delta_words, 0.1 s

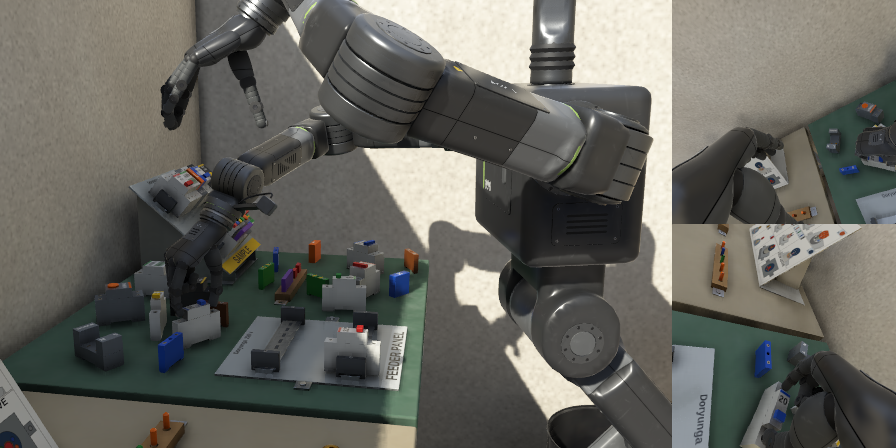R -230 387 1034, 0 100 0, -70 0 -72, 32, tips 15 14 124, 15 80 126, 6 44 74, -10 40 66, -21 39 59. L -160 70 898, 0 100 0, 100 0 5, 96, tips 15 12 123, 21 -106 124, 4 -106 125, -13 -107 122, -28 -104 102. Base. Camera 458, 0 23 97, 100 -1 0

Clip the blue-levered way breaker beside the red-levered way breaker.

R left 1 down 2 close 6t500504500i500494500m500500500r500500500l500500500 L right 0 tipaway 0 B500500500
